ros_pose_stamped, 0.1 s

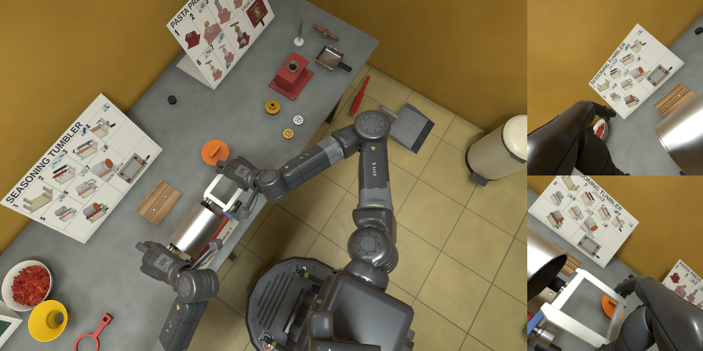R 449 -281 151, 20 -2 -98, 97 -13 20, 88, tips 16 -4 124, 24 100 125, 6 100 126, -10 43 56, -22 42 51. L 490 25 252, 25 16 -95, -96 14 -23, 96, tips 15 12 123, 23 -104 125, 6 -106 125, -10 -40 66, -22 -39 60. Base. Camera 214 -53 1225, 14 -25 -96, -89 -46 -1
right_pose: {position: {x: 0.4492, y: -0.2810, z: 0.1512}, orientation: {x: 0.749, y: 0.655, z: 0.067, w: 0.075}}
right_gripper: {position: 0.0882}
right_thumb: {thumb_x: 0.0158, thumb_y: -0.0036, thumb_z: 0.1241}
right_index: {index_x: 0.0238, index_y: 0.0996, index_z: 0.1251}
right_middle: {middle_x: 0.0061, middle_y: 0.0998, middle_z: 0.1255}
right_ring: {ring_x: -0.0104, ring_y: 0.0432, ring_z: 0.0556}
right_little: {little_x: -0.0219, little_y: 0.0416, little_z: 0.0508}
left_pose: {position: {x: 0.4903, y: 0.0253, z: 0.2522}, orientation: {x: -0.656, y: 0.740, z: -0.024, w: 0.149}}
left_gripper: {position: 0.0960}
left_thumb: {thumb_x: 0.0153, thumb_y: 0.0118, thumb_z: 0.1227}
left_index: {index_x: 0.0234, index_y: -0.1045, index_z: 0.1247}
left_middle: {middle_x: 0.0064, middle_y: -0.1061, middle_z: 0.1250}
left_ring: {ring_x: -0.0097, ring_y: -0.0403, ring_z: 0.0661}
left_little: {little_x: -0.0215, little_y: -0.0390, little_z: 0.0596}
base: {forward: 0.0000, left: 0.0000, turn_left: 0.000}

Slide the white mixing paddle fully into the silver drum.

right_pose: {position: {x: 0.4499, y: -0.2706, z: 0.1449}, orientation: {x: 0.749, y: 0.656, z: 0.066, w: 0.074}}
right_gripper: {position: 0.0735}
right_thumb: {thumb_x: 0.0165, thumb_y: 0.0263, thumb_z: 0.1242}
right_index: {index_x: 0.0229, index_y: 0.0836, index_z: 0.1274}
right_middle: {middle_x: 0.0064, middle_y: 0.0851, middle_z: 0.1259}
right_ring: {ring_x: -0.0106, ring_y: 0.0436, ring_z: 0.0553}
right_little: {little_x: -0.0214, little_y: 0.0415, little_z: 0.0507}
left_pose: {position: {x: 0.4902, y: 0.0230, z: 0.2522}, orientation: {x: -0.659, y: 0.736, z: -0.018, w: 0.151}}
left_index: {index_x: 0.0235, index_y: -0.1060, index_z: 0.1236}
left_ring: {ring_x: -0.0098, ring_y: -0.0403, ring_z: 0.0662}
left_little: {little_x: -0.0210, little_y: -0.0390, little_z: 0.0593}
